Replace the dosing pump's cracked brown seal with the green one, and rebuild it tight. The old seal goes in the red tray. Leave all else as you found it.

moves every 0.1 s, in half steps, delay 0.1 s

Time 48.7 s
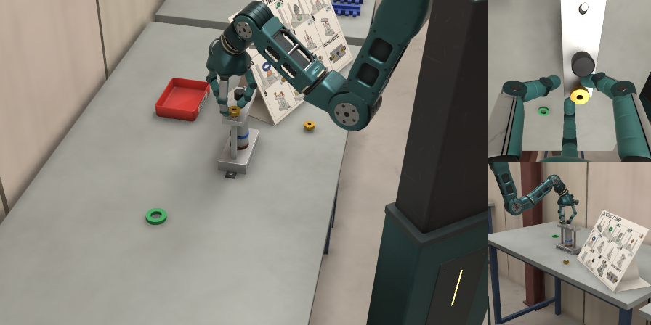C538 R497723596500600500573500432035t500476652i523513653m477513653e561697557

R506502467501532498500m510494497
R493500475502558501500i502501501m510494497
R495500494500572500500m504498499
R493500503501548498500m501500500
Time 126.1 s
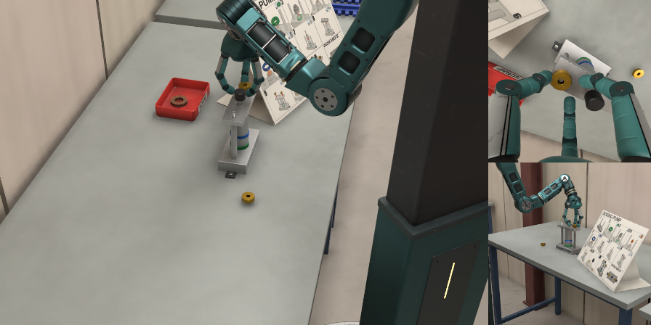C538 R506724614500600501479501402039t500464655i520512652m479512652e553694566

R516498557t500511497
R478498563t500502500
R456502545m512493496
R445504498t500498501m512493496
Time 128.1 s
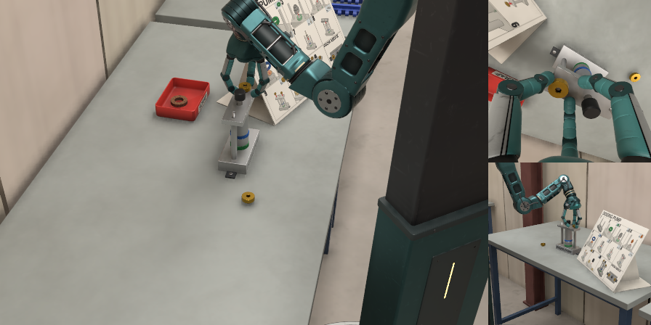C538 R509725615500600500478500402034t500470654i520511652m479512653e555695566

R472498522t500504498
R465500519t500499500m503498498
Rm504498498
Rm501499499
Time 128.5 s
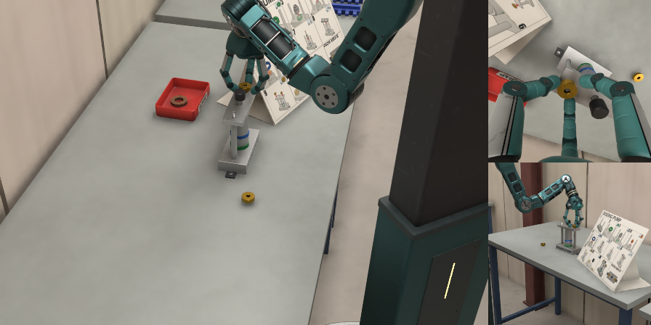C538 R506724618500600500478500402032t500476652i521512652m478513653e553694568

hold
R504496498
hold
R490500508
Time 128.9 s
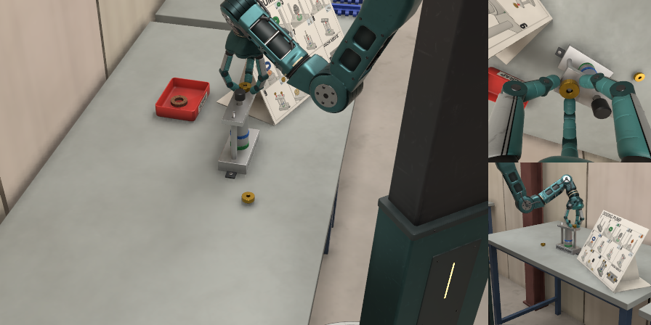C538 R506724618500600500478500402032t500475652i521512652m479512652e552694568

R474502523
R466502510
R467500474
R495502455i490494497
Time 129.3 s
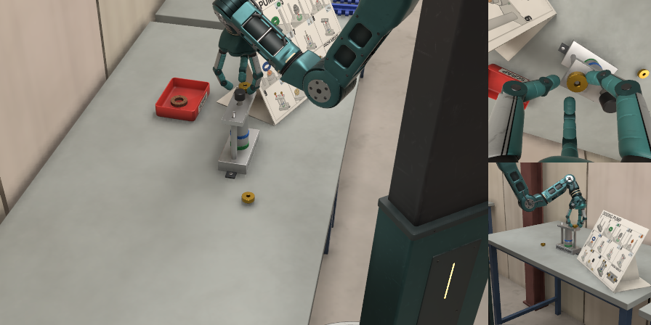C538 R502724619500600500478500402039t500475652i529517654m479512652e549692570

R545502460i492495498
R569502485i498499500
R565504511t500510497
R529500539t500511497
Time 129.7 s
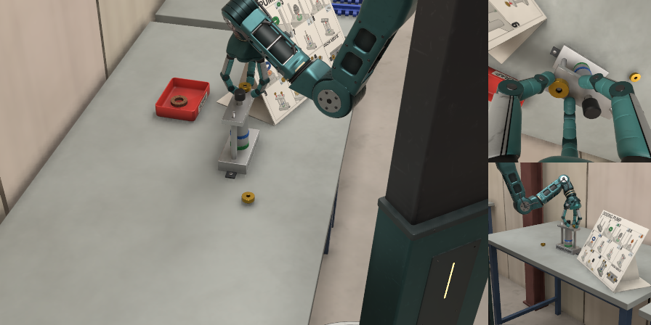C538 R509725615500600500479500402035t500471654i520512652m479512652e555695565

R490498566t500503499m501499500
R460502557m508495498
R443504512t500498501m513492497
R451502466m506496498
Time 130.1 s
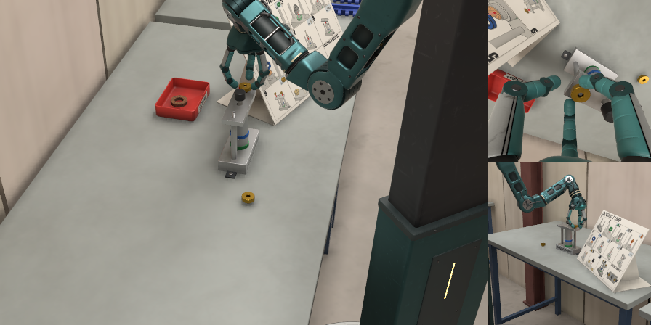C538 R506725624501600500478500402035t500477652i524514653m476514653e552693571

R468498441i493496498m501499500
R504498445i487493496
R551500462
R569504495t500506498i498499499
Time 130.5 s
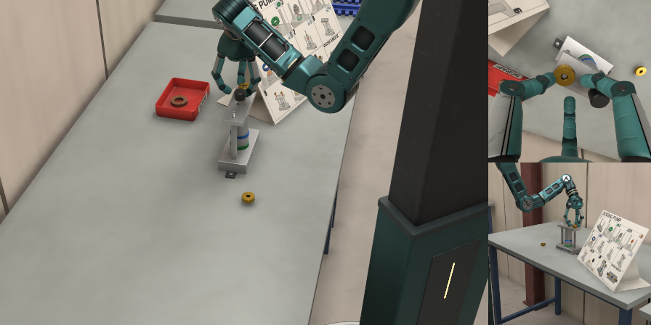C538 R502724615499600502479501402039t500465655i521512652m479512652e550693567

R553504529t500515496
R514498554t500511497i501501501
R480498564t500502500
R454502541t500499500m512493496
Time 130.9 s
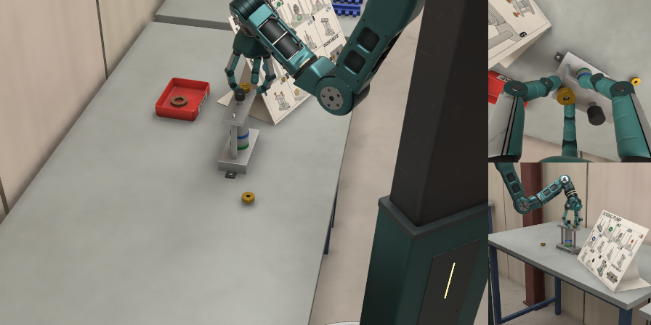C538 R510724620499600500479499402039t500478652i521512652m468519656e555695568

R439504489t500497501m512493496
R455502452m504498498
R484498443i489494497m500500501
R526498455i488493496m498501501
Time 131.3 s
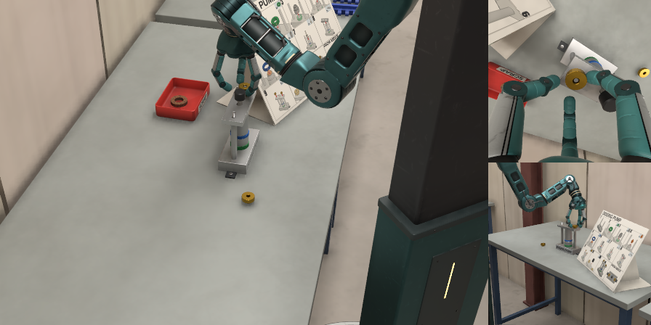C538 R501725618500600500479500402035t500475653i527515654m480511651e549692569

R562500475i496498499
R570506505t500510497i499500500
R538502543t500514496i502501501
R495496560t500506498
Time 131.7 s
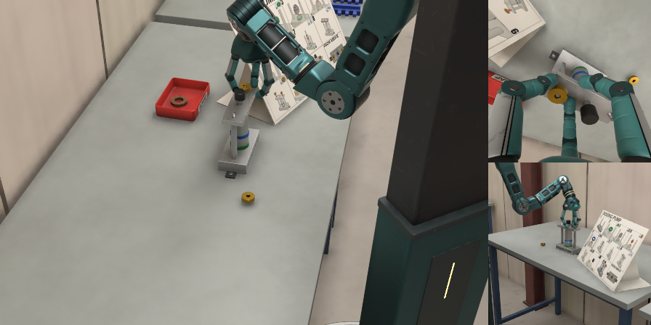C538 R511725616500600499479499402035t500474653i520512652m476514653e557696565

R466498559t500501500m508495498
R448504525t500498501m514492496
R442504474
R462498442m502499499
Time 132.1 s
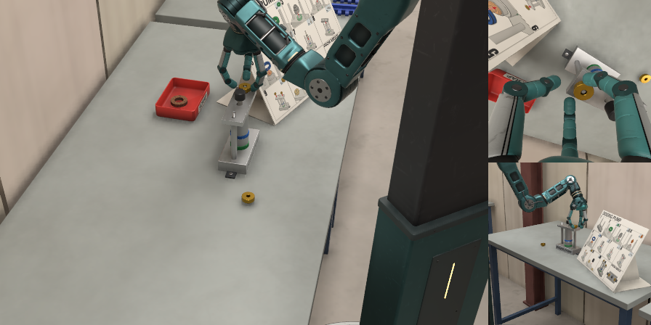C538 R504725623501600499478500402039t500476652i530517655m479512652e551693571

R504498442i487492496m499501500
R542500461i490494497m498501501
R566504485i497498499
R559506517t500513497i500500501
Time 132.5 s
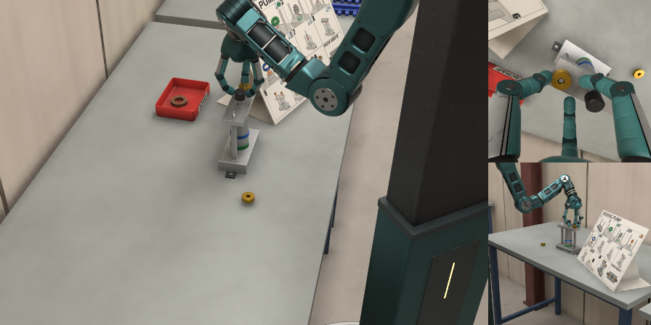C538 R505725614500600501479501402039t500464655i520511652m479512652e553694566

R522500556t500512497i502501501
R481496562t500503499
R455500547t500499500m511494497
R447504507m513492496
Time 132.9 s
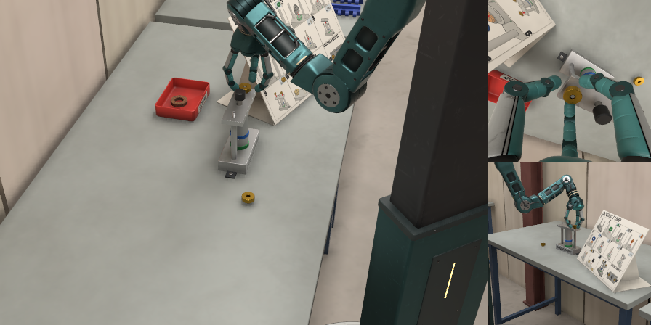C538 R508724622500600500479500402036t500477652i521512653m472516654e554694569

R447502463m505497498
R470498452501492503500i491495497m500500499
R514498476502478501500i486492496m498501500
R536500501502464501500i490494497m498501501
